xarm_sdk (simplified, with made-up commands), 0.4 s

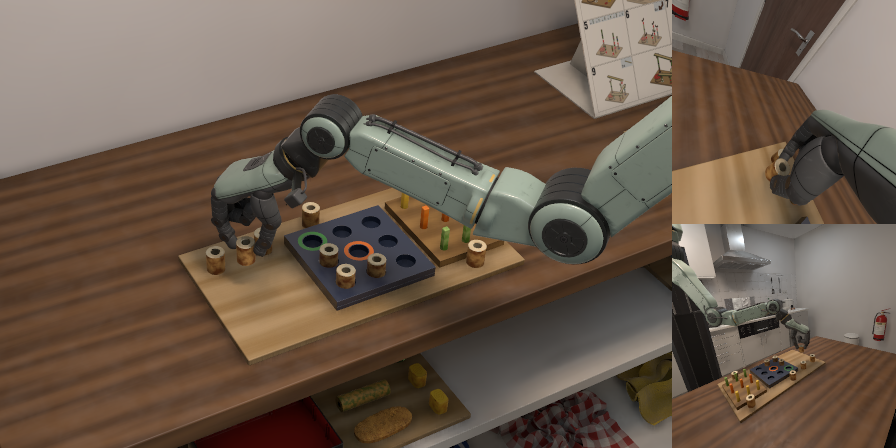R 613 421 98, 1 0 -100, 78 63 1, 12, tips 19 33 148, 21 76 150, 8 53 85, -13 49 76. Camera -551 975 1174, 66 -41 -63, -50 -87 3
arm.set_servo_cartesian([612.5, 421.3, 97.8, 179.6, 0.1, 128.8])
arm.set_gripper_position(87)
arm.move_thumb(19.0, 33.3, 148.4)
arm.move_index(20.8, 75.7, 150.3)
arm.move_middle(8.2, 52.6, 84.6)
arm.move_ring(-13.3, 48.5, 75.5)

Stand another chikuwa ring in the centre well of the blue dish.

arm.set_servo_cartesian([597.7, 330.8, 103.2, 180.1, 0.0, 128.8])
arm.set_gripper_position(0)
arm.move_thumb(19.4, 39.9, 146.9)
arm.move_index(21.5, 69.2, 148.7)
arm.move_middle(8.3, 52.7, 80.5)
arm.move_ring(-13.3, 49.0, 72.3)
